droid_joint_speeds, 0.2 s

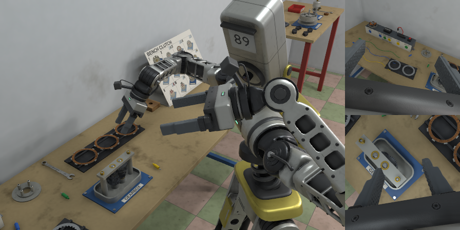R joints 68 69 -60 129 -113 79 45, 445 -240 225, 53 12 -84, 22 -98 0, 60. L joints 32 105 30 127 -73 62 27, 345 260 570, 90 -31 -29, -36 -93 -11, 110. Torso joints 469. Base. Camera 453 856 956, -15 -83 -54, -98 18 -1

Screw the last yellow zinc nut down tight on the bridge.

done
